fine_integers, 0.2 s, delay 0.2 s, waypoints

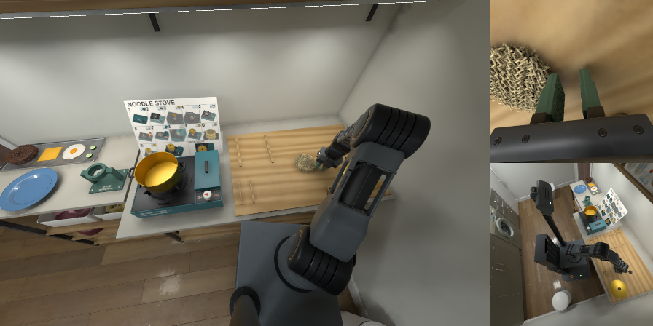R 485 -176 37, 3 10 -99, -31 -94 -11, 22. Base. Camera 11 171 715, 57 4 -82, 7 -100 0
48476,-17551,3728,-29969,4868,-273,2235,0,0,0

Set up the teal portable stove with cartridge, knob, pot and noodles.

50397,-11599,3194,-28375,4497,-618,2241,4,2,1
